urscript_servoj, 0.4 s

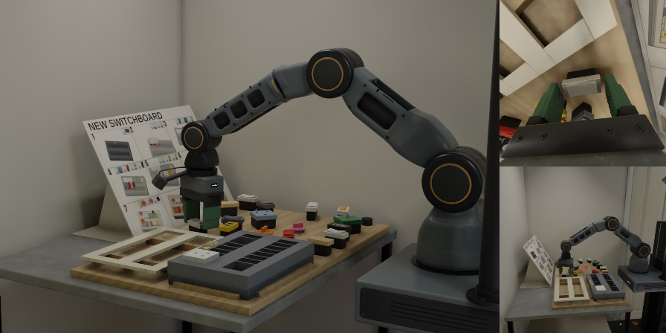R joints -4 46 76 0 58 -65, 614 38 53, 0 0 -100, 93 -37 0, 63. Torso joints 496. Base. Camera -374 1537 504, 49 -85 -18, -86 -50 1
servoj([-0.0684, 0.8083, 1.3254, 0.0028, 1.0043, -1.1287])
rq_move(85)
set_torso([0.496])
set_base([0.000, 0.000, 0.0000])

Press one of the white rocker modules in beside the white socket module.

rq_move(150)
set_base([0.000, 0.000, 0.0003])
